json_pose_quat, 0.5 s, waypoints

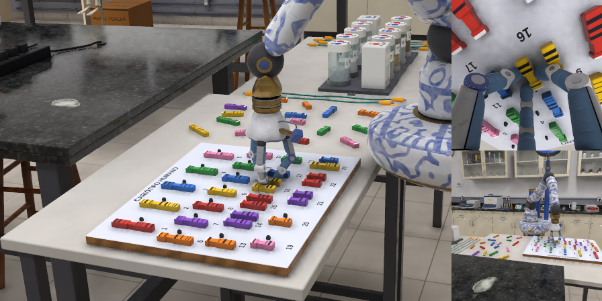R 392 260 886, 1 0 -100, 86 51 0, 18, tips 0 -16 146, 16 10 146, -14 8 146. Base. Camera -128 1631 1506, 38 -85 -35, -92 -39 -5
{"arm": {"position": [0.392, 0.260, 0.886], "rotation": [0.003, 0.497, 0.868, 0.001], "gripper": 0.018, "thumb": [0.000, -0.016, 0.146], "index": [0.016, 0.010, 0.146], "middle": [-0.014, 0.008, 0.146]}, "base": [0.000, 0.000, 0.000]}

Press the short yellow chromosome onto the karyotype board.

{"arm": {"position": [0.391, 0.259, 0.899], "rotation": [0.003, 0.493, 0.870, 0.001], "gripper": 0.028, "thumb": [0.000, -0.022, 0.146], "index": [0.021, 0.012, 0.146], "middle": [-0.019, 0.010, 0.146]}}
